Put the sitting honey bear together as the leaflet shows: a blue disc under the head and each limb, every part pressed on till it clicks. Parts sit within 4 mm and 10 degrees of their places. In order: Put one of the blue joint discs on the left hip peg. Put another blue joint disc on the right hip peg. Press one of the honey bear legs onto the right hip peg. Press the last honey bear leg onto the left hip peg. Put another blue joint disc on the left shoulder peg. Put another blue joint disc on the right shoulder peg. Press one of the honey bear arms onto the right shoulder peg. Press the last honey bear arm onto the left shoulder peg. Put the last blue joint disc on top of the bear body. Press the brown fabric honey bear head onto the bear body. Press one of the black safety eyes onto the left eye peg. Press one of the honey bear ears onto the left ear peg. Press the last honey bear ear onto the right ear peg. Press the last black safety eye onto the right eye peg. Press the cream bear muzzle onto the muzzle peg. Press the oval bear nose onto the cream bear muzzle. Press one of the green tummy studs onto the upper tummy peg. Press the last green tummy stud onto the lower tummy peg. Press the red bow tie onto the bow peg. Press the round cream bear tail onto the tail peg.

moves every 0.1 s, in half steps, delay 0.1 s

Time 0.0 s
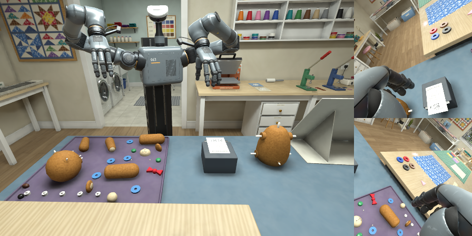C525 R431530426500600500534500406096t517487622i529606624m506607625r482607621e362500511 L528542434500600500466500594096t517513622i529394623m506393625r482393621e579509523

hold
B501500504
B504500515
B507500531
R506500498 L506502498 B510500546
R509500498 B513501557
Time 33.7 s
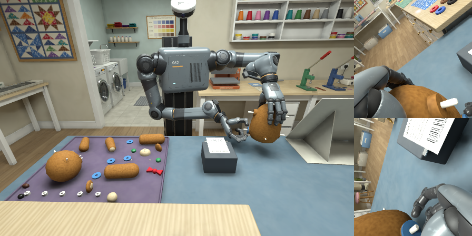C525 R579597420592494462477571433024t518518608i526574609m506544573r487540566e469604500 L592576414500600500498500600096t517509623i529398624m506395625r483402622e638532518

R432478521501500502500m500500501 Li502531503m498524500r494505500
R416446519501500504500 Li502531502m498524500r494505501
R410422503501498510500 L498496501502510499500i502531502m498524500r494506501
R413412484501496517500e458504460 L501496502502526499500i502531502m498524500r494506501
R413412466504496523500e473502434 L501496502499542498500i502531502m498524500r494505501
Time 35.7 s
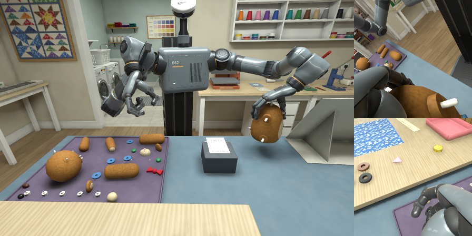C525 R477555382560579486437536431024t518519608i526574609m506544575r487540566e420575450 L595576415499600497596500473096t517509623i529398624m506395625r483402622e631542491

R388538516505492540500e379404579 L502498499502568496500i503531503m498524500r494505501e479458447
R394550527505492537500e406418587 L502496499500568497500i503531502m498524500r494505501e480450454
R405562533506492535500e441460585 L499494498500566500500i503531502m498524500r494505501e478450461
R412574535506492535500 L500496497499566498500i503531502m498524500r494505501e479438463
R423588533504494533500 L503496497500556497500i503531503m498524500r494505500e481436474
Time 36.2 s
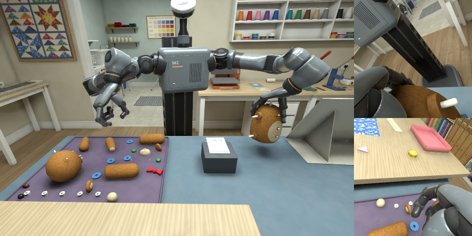C525 R443570389525597496433514427024t518519608i526574609m506544575r487540566e393555471 L595576414498600499556500417096t517509623i529398624m506395625r483402622e625533478

R435598532503494529500 L502496499502540499500i503531503m498524500r493505500e483448480
R450608527502496524500e494516558 L500496500500524500500i503531503m498524500r494505500
R464614520501496520500 L500496500499510498500i503531502m498524500r494506501
R479602512502498514500 Li503531502m498524500r494506501
R490578506501500507500 Li503531502m498524500r494506501
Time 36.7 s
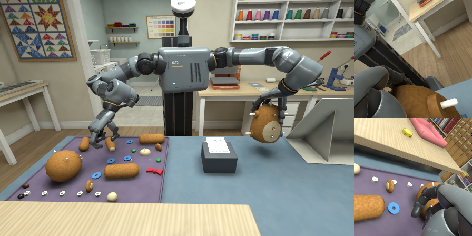C525 R428599396503600500435501424024t518519608i526574609m506544575r487540566e389558488 L595576413499600499531500405096t517509623i529398624m506395625r483402622e621523473

R497546503500500503500 Li503531502m498524500r494506501
Li503531503m498524500r494506501
L500496503i503531503m498524500r494506501
R500498500 Li503531503m498524500r494505501
Li503531502m498524500r494505501
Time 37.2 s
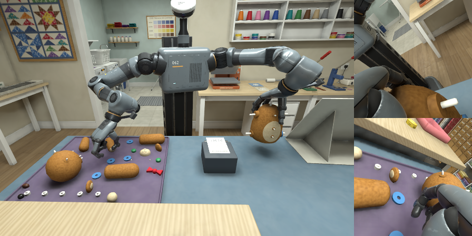C525 R427607396500600500435500424024t518519608i526574609m506544575r487540566e390560490 L595576413499600499531500405096t517509623i529398624m506395625r483402622e621523473

Rt500499500 Li503531502m498524500r494505501
R498512501t500497500i500503500 Li503531502m498524500r494505501
R500530503 Li503531502m498524500r494505501
R500542503 Lt502449500i503531503m498524500r494505500
R498542501 Li503531503m498524500r493505500
R500534503e503504500 Li503531503m498524500r494505500
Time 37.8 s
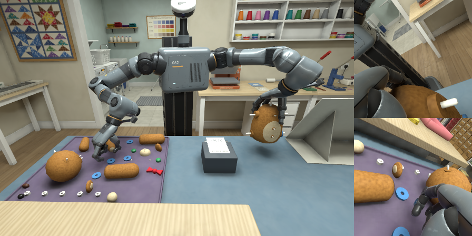C525 R427612397500600500435500424027t517516608i527577609m506544575r487540566e390561490 L595576413499600499531500405096t517509623i529398624m506395625r483402622e622523473

R501524502 Lt503449500i503531502m498525500r494506501
R500512500 Li503531502m498525500r494507501
R498506501 Li503530502m498525500r494507501
Li503530502m498524500r494506501
R498502501 Li503530502m498524500r494506501
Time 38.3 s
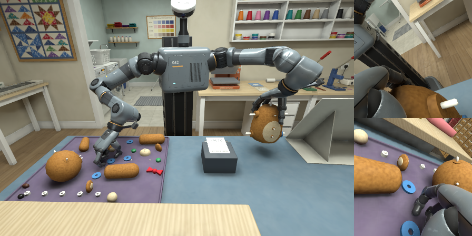C525 R427618397500600500435500424028t518516608i527577609m506544575r487540566e391562490 L595576413499600499531500405096t516509623i529398624m506395625r483402622e622523473

Li503530503m498525500r494506501
Rt500505500i500495500 Li503530503m498525500r494506501
Li503530503m498525500r494506501
Li503531502m498525500r494506501
Rt500503500i500495500 Li503530502m498525500r494506501
Ri500495500 Li503530502m498525500r494506501
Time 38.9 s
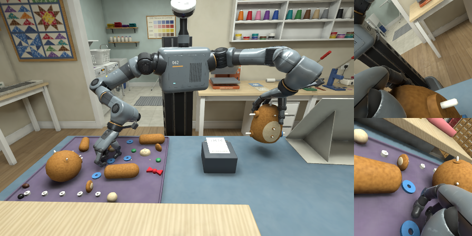C525 R427619397500600500435500424022t518520607i526572609m506544575r487540566e391562490 L595576413499600499531500405096t516509623i529398624m506395625r483402622e622523473

Rt500502500 Lt504449500i503530502m498524500r494506501
R500502500t500503500i500495500 Li503530503m498525500r494505501
Rt500503500i500495500 Li503530503m498525500r494505501
Rt500504500 Li503531503m498525500r494505501
Rt500501500i500499500 Li503531503m498525500r493505501
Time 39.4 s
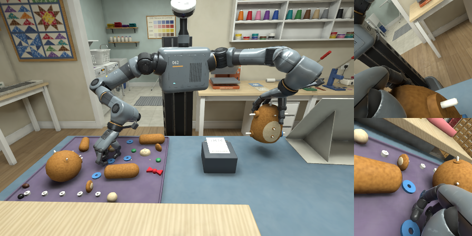C525 R427619397500600500435500424015t518523607i526566609m506544575r487540566e391562490 L595576413499600499531500405096t517509623i529398624m506395625r483402622e622523473

Rt500503499i500498498m500500498r500500498 Li503531502m498525500r493505500
Rt500504499i500496498m500500497 Li503531502m498525500r493505500
Rr500500497 Li503530502m498525500r493505500
Ri499494498m500500497 Li503530502m498524500r494506501
Li503530503m498524500r494506501
Rt500505499i499493498m500500497r500501498 Li503530503m498524500r494506501
Li504530503m498524500r494506501
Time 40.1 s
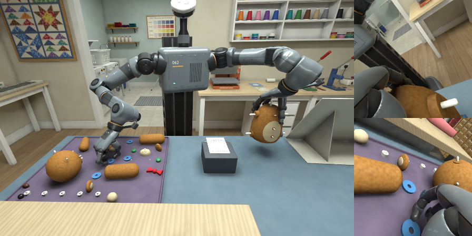C525 R428619397500600500435500424014t517525608i526566609m506544571r487540563e391562490 L595576414499600499531500405096t517509623i529398624m506395625r483402622e622523473

Rt500506498i499492497m500500497r500501498 Li504531502m498525500r494506501
R498502501 Li504530502m498525500r494506501
Rt501507497i499491496m500501498r500501498 Li504530502m498525500r494506501
Li504530502m498524500r494505501
Rt501509497i499490495m500500498r500501498 Li504530503m498524500r494505501
Li504530503m498524500r494505501
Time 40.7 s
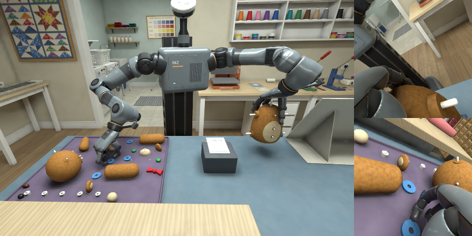C525 R428618397500600500435500424014t517525608i526566609m506545566r487542559e391562490 L595576413499600499531500405096t517509623i529398624m506395625r483402622e622523473

Rt501510497i499488495m500500498r500500498 Lt503449500i504530503m498524500r493505501
R500500500 Li504531503m498525500r493505501
R500482500 Li504531503m498525500r493505500
R501456502502500499500 Li504530502m498525500r493505500
R514428504509508492500 Li504530502m498524500r493505500
R535406507518518484500e508500454 Li504530502m498524500r494506501
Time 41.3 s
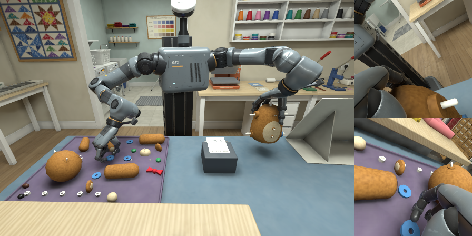C525 R428614397501600500435501424014t516524609i526565609m506545564r487542557e391561490 L595576413499600499531500405096t517509623i529398624m506395625r483402622e622523473

R560402509526526475500e516500426 Li504530503m498524500r494506501
R583416511532532470500t502511495m500500499r500501499e516478405 Li504530503m498525500r494506501
R597430515535534470500t501507498i500495499e514452399 Li504530503m498524500r494506501
R602440518535534470500e516440405 Li504531503m498525500r494506501
R581458515527526477500t499496503i500501504m500499511r500497510e514452433 Li504530502m498525500r494506501
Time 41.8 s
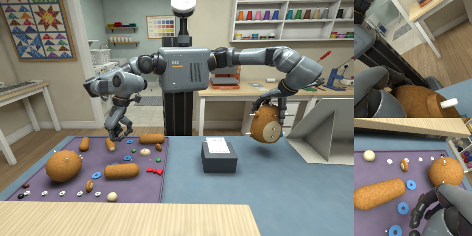C525 R449590400529593522422537450000t518536604i525553604m506545564r486543557e393557471 L595576413499600499531500405096t517509623i529398624m506395625r483402622e622523473

R538480507514512488500t499498503i500500504 Li504530502m498525500r494506501
Rt499501503 Li504530502m498524500r494505501
Rt500504501i500497501 Li504530503m498524500r494505501
R498500501500500500500t500505500 Li504530503m498524500r494505501
Rt500505500i500498500 Li504530503m498524500r493505501
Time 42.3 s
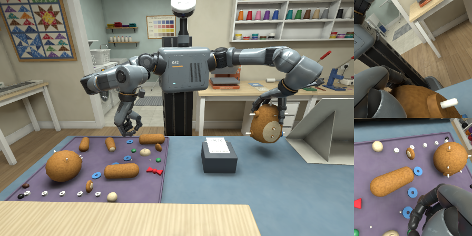C525 R457586402538588528421547460000t518537608i524552609m506544575r487540567e395551462 L595576413499600499531500405096t517509623i529398624m506395625r483402622e622523473

Li504531503m498525500r493505501
Rt501503498i500496498r500500499 Li504530502m498525500r493505501
Rt501501498i500496498m500500497r500500497 Li504530502m498525500r493505500
Rt500501499 Li504530502m498524500r493505500
R495494497496490501500t500497500i500503500e493480504 Li504530503m498524500r493505500
R489488493488478505500t500488502i502515502m500500501r500500501e484452509 Li504530503m498524500r494506501
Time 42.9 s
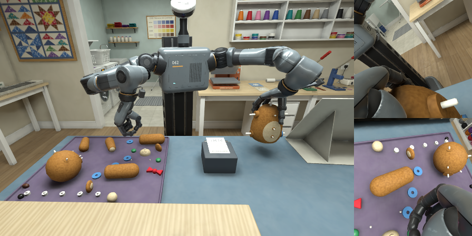C525 R457586402538588528421547460000t517539607i524550609m506544572r487540564e395551462 L595576413499600499531500405096t517509623i529398624m506395625r483402622e622523473

R477490488482464507500t500480501i502524501m500500503r500500503e472426526 Li504530503m498525500r494506501
R466500482479452510500t500481501i502522500e473428536 Li504531502m498525500r494506501
R459508477475446511500t500486500e476462546 Li504530502m498525500r494506501
R457516477474444509500t500494499e478492555 Li504530502m498524500r494506501
R455524475474444509500 Lt502449500i504530503m498524500r494506501
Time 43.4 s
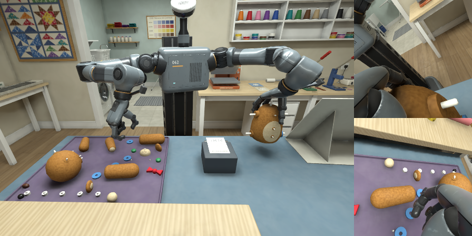C525 R450586398522595524439532428025t517518609i527575609m506544575r487540567e389537469 L595576413499600499531500405096t517509623i529398624m506395625r483402622e622522473

R454530476473444512500 Li504530503m498524500r494505501
R457534477473446512500 Li504530503m498524500r494505501
R459540480474448509500 Li504530502m498525500r494506501
R467542486478458508500 Lt503449500i504530502m498525500r494506501
R479540491484472506500 Li504530502m498525500r493505501
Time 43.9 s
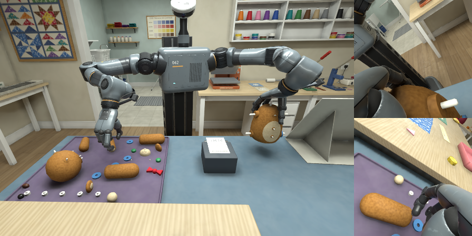C525 R438594390503600507484507402028t517516608i527577609m506544575r487540567e385540485 L595576413499600499531500405096t516509623i529398624m506395625r483402622e622523473

R492526496491486502500 Li504530502m498524500r493505501
R497510500497496500500 Li504530503m498525500r493505501
Li504530503m498525500r493505501
Li504530503m498525500r493505500
R500500503500500500500 Li504531502m498525500r493505500
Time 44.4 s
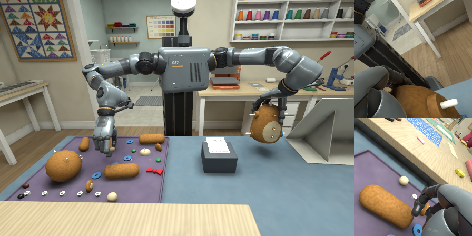C525 R435600389500600500497500400028t517516608i527577609m506544575r487540567e385543489 L595576413499600499531500405096t516509623i529398624m506395625r483402622e622523473

R506506510500492500500 Li504530502m498525500r493505501
R515514521500480500500 Li504530502m498525500r494506501
R526524533500466500500 Li504530502m498525500r494506501
R533528542500458500500e495486522 Lt504449500i504530503m498525500r493505501
R531526539500462500500e498484513 Li504530503m498525500r493505501
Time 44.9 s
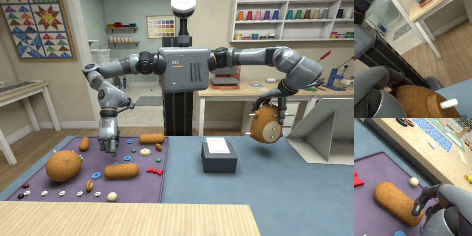C525 R438603393500600500512500401028t517516608i527577609m506544575r487540567e385543492 L595576413499600499531500405096t516509623i529398624m506395625r483402622e622523473

R523518527500472500500e498488507 Li504530503m498525500r493505501
R513510515500484500500e498492504 Li504531502m498525500r493505501
Li504530502m498525500r493505500
R500500503 Li504530502m498525500r493505500
Li504530502m498524500r493505500
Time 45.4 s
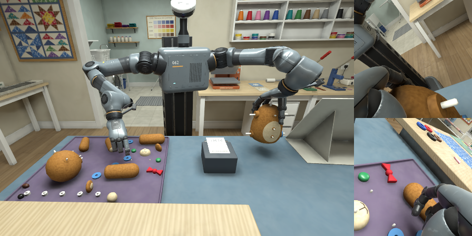C525 R444607399500600500534500406028t517516608i527577609m506544575r487540567e384540495 L595576413499600499531500405096t517509623i529398624m506395625r483402622e622523473

Li504530503m498525500r494506501
Li504530503m498525500r494506501
R502508499 Li504530503m498525500r494506501
R505524496 Li504531502m498525500r494506501
R505538496 Li504530502m498525500r494506501
R503542497 Li504530502m498525500r494506501
